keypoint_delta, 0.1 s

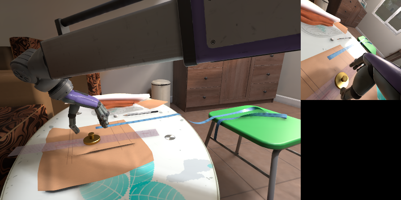R -199 226 477, 2 100 1, 83 -2 56, 66, tips 15 7 122, 21 88 123, 4 88 123, -12 88 120, -28 89 104. Camera 733, -1 29 96, 100 2 0

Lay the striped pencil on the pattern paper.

R500484500503500503495500498t499499500i500500500m500499500r500501500l500500500
